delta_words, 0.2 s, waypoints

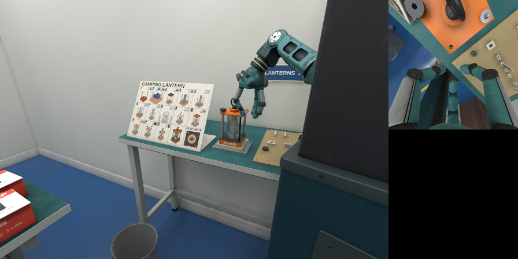R 204 197 684, -1 100 0, 99 1 -15, 35, tips 0 -26 153, 22 12 152, -22 13 152. Base. Camera 370, -1 35 94, 100 2 0

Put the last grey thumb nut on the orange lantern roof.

R right 43 down 23 near 1 cw 9 tipright 1 open 1t500500500i500500500m500500500 B500500500
